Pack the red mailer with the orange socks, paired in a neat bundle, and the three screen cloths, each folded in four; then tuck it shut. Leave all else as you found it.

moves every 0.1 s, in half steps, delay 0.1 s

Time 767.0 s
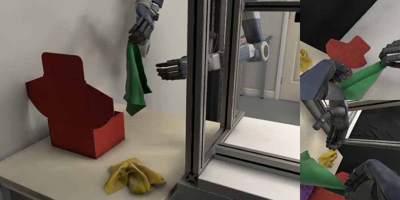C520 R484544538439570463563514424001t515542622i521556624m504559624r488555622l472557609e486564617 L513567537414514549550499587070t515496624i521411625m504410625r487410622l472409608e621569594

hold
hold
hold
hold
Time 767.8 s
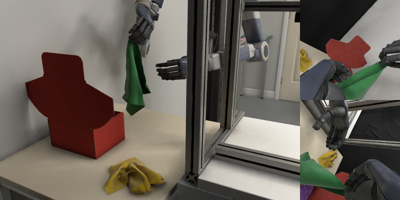C520 R484544538439570463563514424001t515542622i521556624m504559624r488555622l472557609e486564617 L513567537414514549550499587070t515496624i521411625m504410625r487410622l472409608e621569594

hold
hold
hold
hold
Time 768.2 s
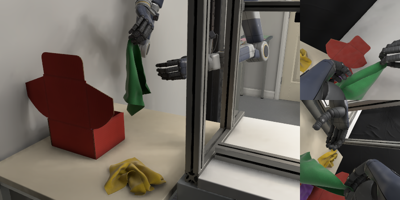C520 R484544538439570463563514424001t515542622i521556624m504559624r488555622l472557609e486564617 L513567537414514549550499587070t515496624i521411625m504410625r487410622l472409608e621569594

hold
hold
hold
hold
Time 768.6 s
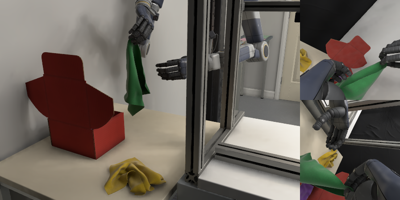C520 R484544538439570463563514424001t515542622i521556624m504559624r488555622l472557609e486564617 L513567537414514549550499587070t515496624i521411625m504410625r487410622l472409608e621569594

hold
hold
hold
hold
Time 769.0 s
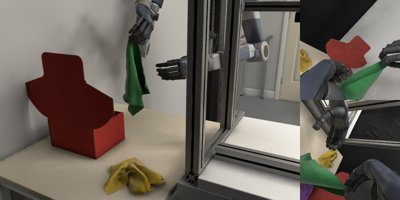C520 R484544538439570463563514424001t515542622i521556624m504559624r488555622l472557609e486564617 L513567537414514549550499587070t515496624i521411625m504410625r487410622l472409608e621569594

hold
hold
hold
hold
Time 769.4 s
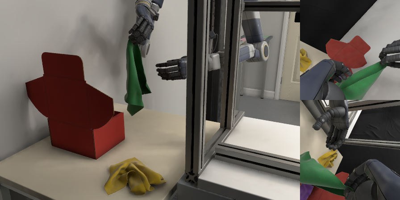C520 R484544538439570463563514424001t515542622i521556624m504559624r488555622l472557609e486564617 L513567537414514549550499587070t515496624i521411625m504410625r487410622l472409608e621569594

hold
hold
hold
hold
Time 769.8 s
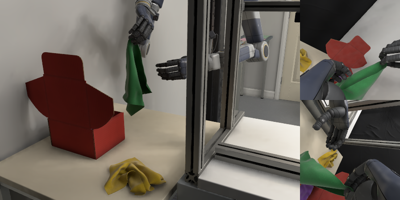C520 R484544538439570463563514424001t515542622i521556624m504559624r488555622l472557609e486564617 L513567537414514549550499587070t515496624i521411625m504410625r487410622l472409608e621569594

hold
hold
hold
hold
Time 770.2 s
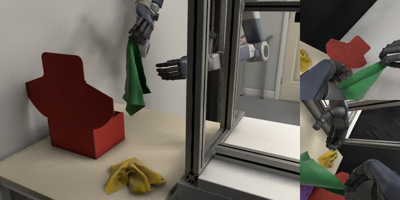C520 R484544538439570463563514424001t515542622i521556624m504559624r488555622l472557609e486564617 L513567537414514549550499587070t515496624i521411625m504410625r487410622l472409608e621569594

hold
hold
hold
hold
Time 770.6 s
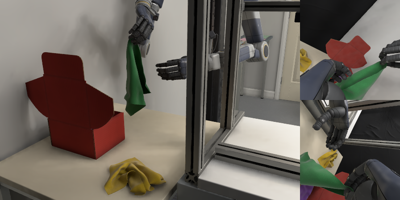C520 R484544538439570463563514424001t515542622i521556624m504559624r488555622l472557609e486564617 L513567537414514549550499587070t515496624i521411625m504410625r487410622l472409608e621569594

hold
hold
hold
hold
hold
